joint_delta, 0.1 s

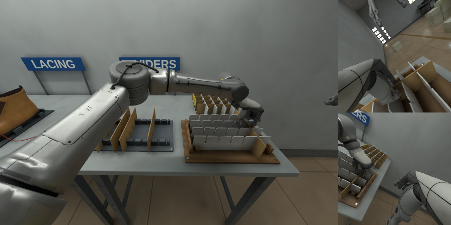R joints 11 106 19 123 97 -77 41, 503 -450 251, 0 0 -100, 100 0 0, 104, tips 9 -10 133, 25 112 135, 7 113 135, -11 113 131. L joints 104 17 -83 78 109 -37 -4, 619 -269 85, 1 -14 -99, -13 98 -14, 6, tips 16 -35 134, 17 -67 135, 7 -47 74, -10 -43 69. Torso joints 501. Base. Head 9 33. Camera 143 11 439, 82 13 -55, 15 -99 0

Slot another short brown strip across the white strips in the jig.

Rt500500500i500500500 L514517513508514483498499t500500500i500501500m500501501r500500501 B500500500
